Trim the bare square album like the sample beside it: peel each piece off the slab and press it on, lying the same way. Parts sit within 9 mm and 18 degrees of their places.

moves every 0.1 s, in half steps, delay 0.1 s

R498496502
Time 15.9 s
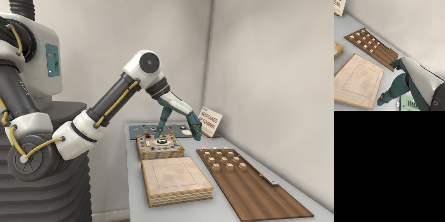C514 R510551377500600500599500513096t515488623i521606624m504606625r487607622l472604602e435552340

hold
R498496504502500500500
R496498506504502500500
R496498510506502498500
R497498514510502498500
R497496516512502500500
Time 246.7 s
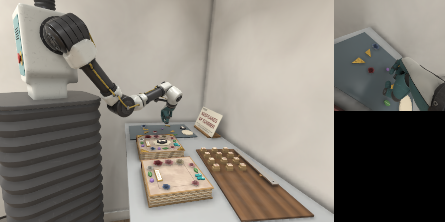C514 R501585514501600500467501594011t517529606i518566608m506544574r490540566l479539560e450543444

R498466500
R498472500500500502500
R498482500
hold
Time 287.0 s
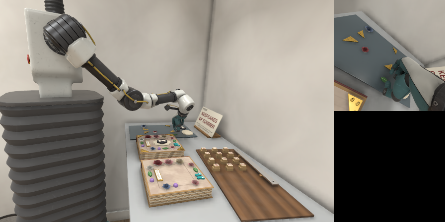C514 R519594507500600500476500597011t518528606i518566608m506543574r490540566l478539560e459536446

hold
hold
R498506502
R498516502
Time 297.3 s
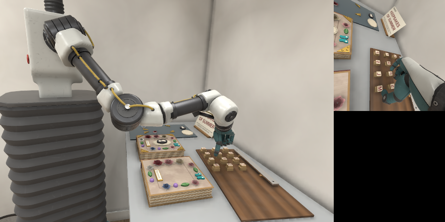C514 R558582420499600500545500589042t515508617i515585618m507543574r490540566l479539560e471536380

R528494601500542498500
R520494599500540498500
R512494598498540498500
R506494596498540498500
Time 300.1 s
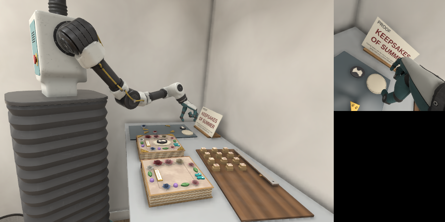C514 R539579520500600499597501524042t515508617i515585618m507543574r490540566l479539560e453538462

hold
hold
hold
hold
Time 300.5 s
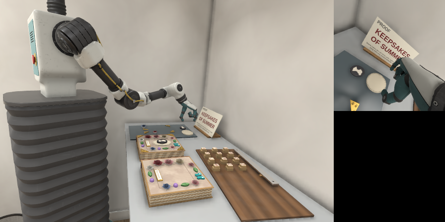C514 R539579518500600500597501524042t515508617i515585618m507543574r490540566l479539560e453538462

hold
hold
hold
hold
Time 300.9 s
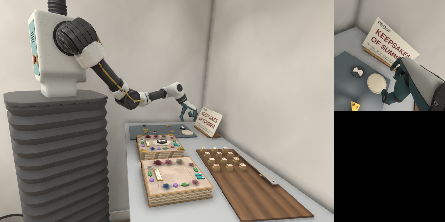C514 R539579519500600499597501524042t515508617i515585618m507543574r490540566l479539560e453538462

R498498500
R496512500
R496528500
R496548500
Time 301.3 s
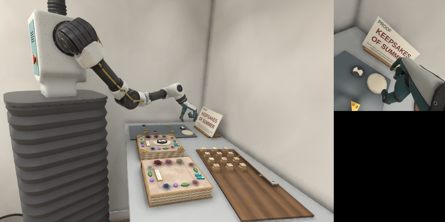C514 R538581518499600499597501524042t515508617i515585618m507543574r490540566l479539560e453538462

R498554500
R498544500
R496526500502498498500
R496510500
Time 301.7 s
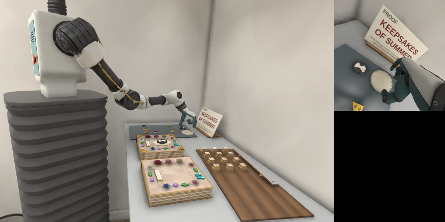C514 R539591519500600500597500524042t515508617i515585618m507543574r490540566l479539560e453539461

hold
hold
hold
R498506500
R498518500
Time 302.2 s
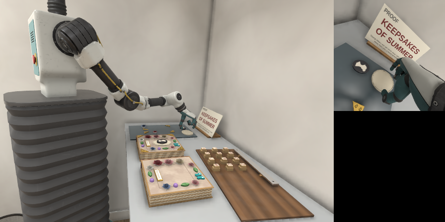C514 R538592518500600500597500525042t515508617i515585618m507543574r490540566l479539560e453540461

R498524500
R498524500
R498518500500500500500
R496512500t500503497i499496494
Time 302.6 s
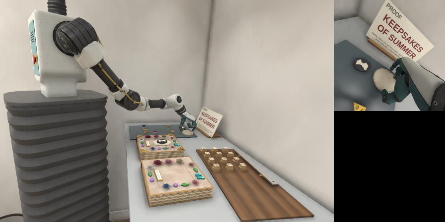C514 R539597518500600500597500525042t515508617i515585618m507543574r490540566l479539560e454539461

R498506502t501505498i500497500
R496504500t501513499i501488499m500500498r500500498l500500498
Rt502521497i503480497m500500497r500500497l501500497
Rt502525495i503477494m500500497
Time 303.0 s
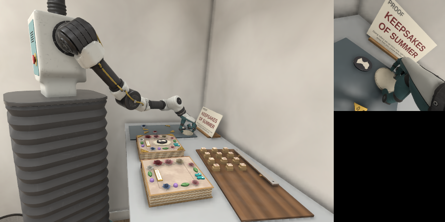C514 R539598519500600500597500525038t515510616i515583617m507543573r490540565l478539559e454539461

Rm500500497r500500497l501501497
Rm500500497r500500497
Rt502524495m500500497l500500498
Rm500500497r500500497l500500498
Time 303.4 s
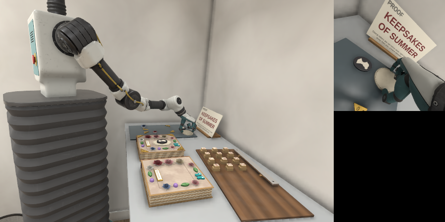C514 R539598519500600500597500525038t515510616i515582617m507543569r490540562l479540555e454539461

hold
R496500500i503478494m500500497r500501497l500501498
R496494500
R496488500
R496484500m500501498r500501498l500501498
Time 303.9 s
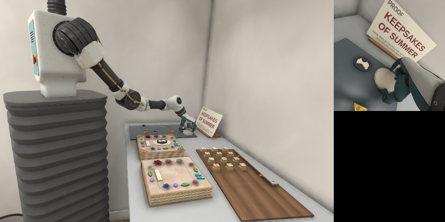C514 R539598519500600500597500525038t515510616i516583617m507543565r490541558l479541553e454539461

R496472500
R496458498
R500446490500502500500m500501499r499501499
R503446474500506500500
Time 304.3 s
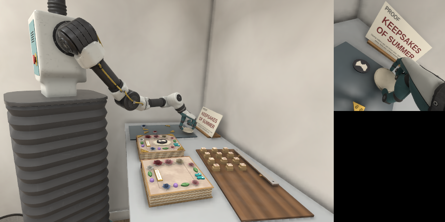C514 R538592518500600500597500525039t515510616i516583617m507544563r490542557l478541551e453540461

R510452446500514500500
R514460411500522500500
R515470385498528500500
R515478369498532500500
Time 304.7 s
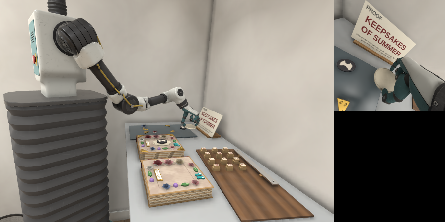C514 R541583502500600500599500511039t515510616i516583617m507545563r490542556l478541551e452546453

R509486366500534500500
R505492366500536500500
R497496368498536502500
R493496368498536502500
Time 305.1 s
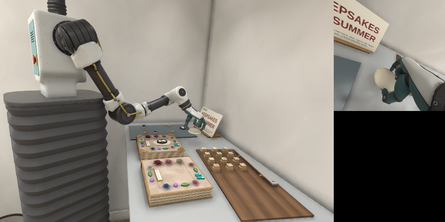C514 R543582478500600501599500489039t515510616i516583617m507545563r490542556l478541551e452551441

R487496366498536500500
R483496369500538500500
R477498369500540500500
R471498369498542500500
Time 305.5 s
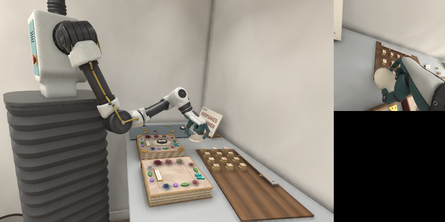C514 R541582451500600501593501464039t515510616i516583617m507545563r490542556l478541551e452556421

R465496373498542500500
R459496378498544502500
R457496386500544502500
R458498396500542502500
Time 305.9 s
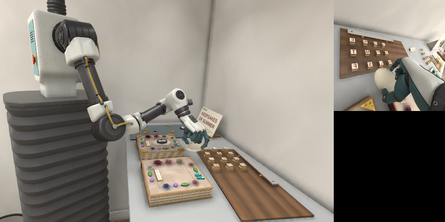C514 R533582425500600501578501438039t515510616i516583617m507545563r490542556l478541551e451555398

R458496408498540500500
R459496420498538500500
R461496429500536500500
R466498439500534502500
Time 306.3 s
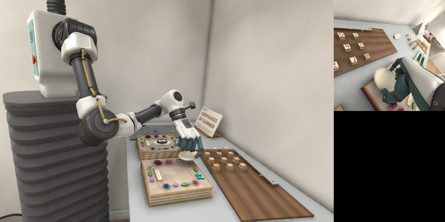C514 R525582407500600501558500419039t515510616i516583617m507545563r490542556l478541551e450548376

R468498445498532502500
R470498451498532502500
R472496457500530500500
R475496463500526500500
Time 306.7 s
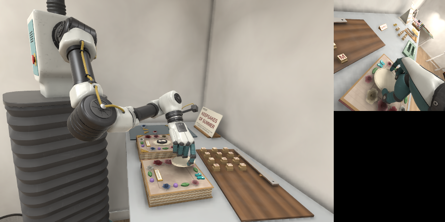C514 R518582394500600501536501407039t515510616i516583617m507545563r490542556l478541551e454532358

R479500473500520500500
R485504485500514502500
R492506494500508502500t503524495i502478494r500501500
R498506500
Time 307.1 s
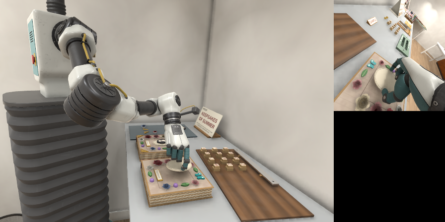C514 R515583390500600501526501404039t515510616i516583617m507545563r490542556l478541551e457522352

R500508502
R500506504
R500504504
R500500502
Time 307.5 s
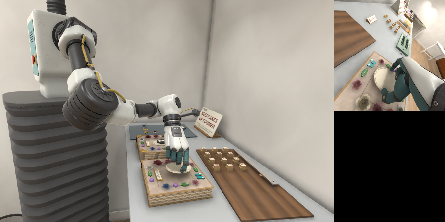C514 R515584390499600501526501403039t516510616i515582617m507545563r490543556l478541551e456525353

hold
hold
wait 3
R502498504
hold
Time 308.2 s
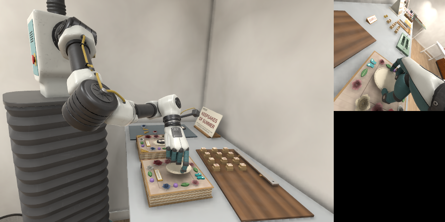C514 R515585389499600501526501403039t516510616i515582617m507545563r490543556l478541551e455526354

hold
R500498504
hold
hold
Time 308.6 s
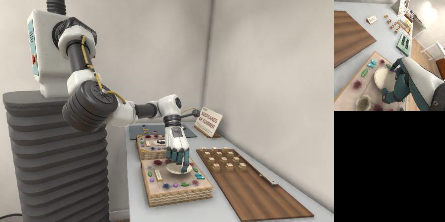C514 R515585389499600501526501403039t516510616i515582617m507545563r490543556l478541551e455526354

R500506504500500498500
R498516506
R498522508
R498522506498500500500t501524495
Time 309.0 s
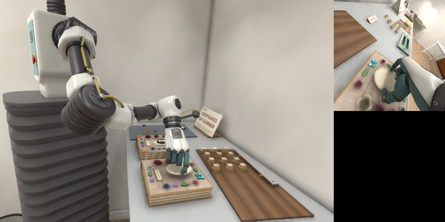C514 R515587390500600501526501403039t516510616i515582617m507545563r490543556l478541551e452532357

R500518504
R498516502
R500510502
R498512502
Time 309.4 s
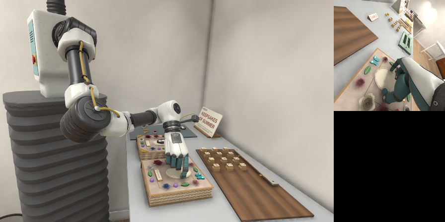C514 R515590390500600500526500403039t515510616i515583617m507545563r490543556l478541551e449537360

hold
hold
Rt501522496
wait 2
R498504502t501511499i502489499
R498498502t500501500i500500501
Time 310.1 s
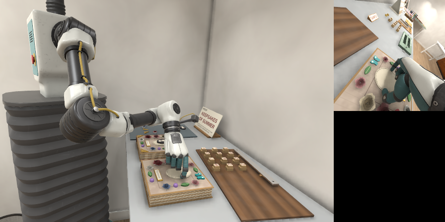C514 R515590390501600500526500403039t515510616i514583617m507545563r490543556l478541551e449537361

R498490502t500498504i500502504
R500480504t500499504i500503505
R504466508500498500500
R512456512500494500500t500499501i500502501m500499505r500498504l501498502
